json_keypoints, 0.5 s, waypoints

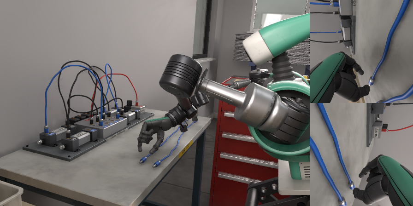R 540 -410 36, 3 -77 -63, 100 5 -1, 15, tips 15 26 124, 15 68 126, 6 44 74, -10 40 66, -21 39 60. L 518 138 37, -4 77 -63, -100 -5 0, 16, tips 15 -25 124, 15 -68 125, 7 -44 74, -10 -41 66, -21 -39 60. Base. Camera 132 986 413, 38 -90 -21, -92 -40 5
{"right": {"points": [535.8, -317.3, 111.7, 522.3, -411.1, 35.9, 557.6, -409.3, 35.7], "thumb": [15.2, 25.6, 124.1], "index": [15.3, 68.3, 125.6], "middle": [6.4, 43.6, 73.9], "ring": [-9.9, 40.1, 66.4], "little": [-21.0, 38.7, 59.7]}, "left": {"points": [522.5, 44.7, 112.5, 500.1, 136.8, 36.7, 535.8, 138.4, 36.6], "thumb": [15.1, -25.3, 124.2], "index": [15.3, -68.1, 125.1], "middle": [6.6, -44.0, 74.5], "ring": [-10.1, -40.5, 65.7], "little": [-21.1, -38.7, 59.8]}, "base": [0.0, 0.0, 0.000]}

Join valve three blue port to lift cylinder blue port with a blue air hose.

{"right": {"points": [533.4, -320.3, 84.6, 526.4, -413.8, 8.9, 549.7, -412.5, 8.7], "thumb": [15.3, 31.9, 124.1], "index": [16.4, 57.1, 125.7], "middle": [6.3, 43.7, 73.3], "ring": [-9.9, 40.2, 66.3], "little": [-21.1, 39.2, 59.3]}, "left": {"points": [518.5, 45.5, 84.6, 505.4, 139.0, 9.4, 530.8, 139.2, 9.5], "thumb": [15.3, -31.6, 124.2], "index": [15.4, -60.8, 125.2], "middle": [6.5, -44.0, 73.7], "ring": [-10.1, -40.6, 65.6], "little": [-20.7, -38.7, 59.9]}}
